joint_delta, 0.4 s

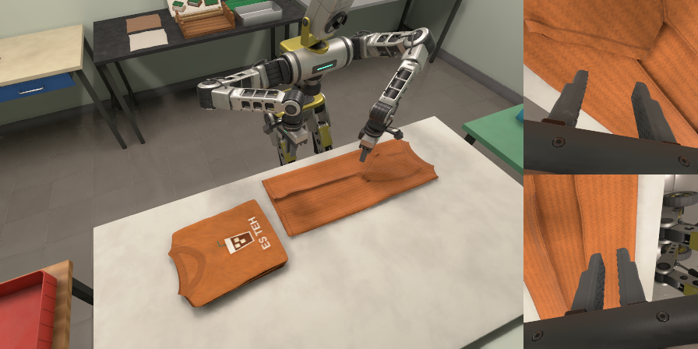R joints 124 70 -110 116 -74 96 -49, 368 -304 192, 0 0 -100, -100 -9 0, 14. L joints 116 5 -126 89 121 -61 95, 439 3 85, 0 0 -100, 47 -88 0, 46. Torso joints 348. Base. Camera 949 -677 912, -58 25 -78, 45 89 -4

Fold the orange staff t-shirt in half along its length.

R502503501504500501502500 L503501500505499501503500 B550500500
